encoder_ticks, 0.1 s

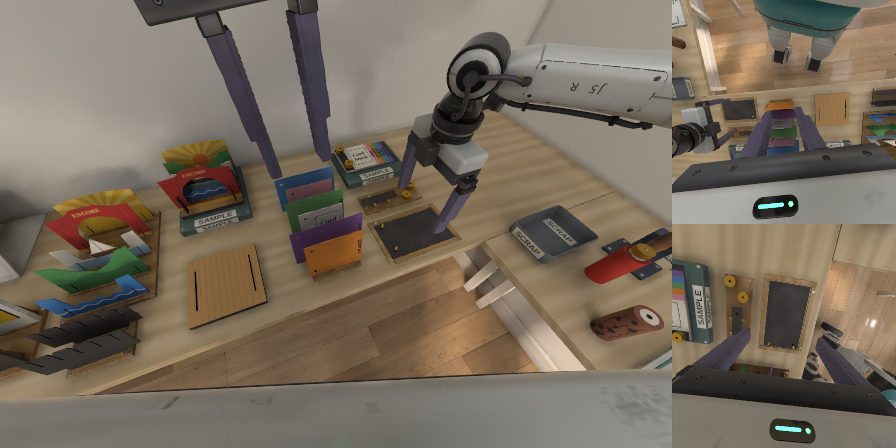R joints 98 42 -100 99 -84 85 -53, 473 -195 116, 0 0 -100, -95 -33 0, 122. L joints 136 21 -103 96 -40 87 -88, 349 28 345, -9 -12 -99, -37 93 -8, 43. Torso joints 344. Base. Head -2 54. Camera 143 -3 504, 59 -3 -81, -4 -100 0
3165,2524,911,3173,1088,3012,1447,122,3595,2292,881,3144,1589,3037,1046,43,344,0,0,2048,2021,2660

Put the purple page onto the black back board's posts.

3138,2523,900,3173,1064,2985,1450,122,3575,2373,836,3209,1588,2978,1150,22,344,0,0,2048,2020,2660
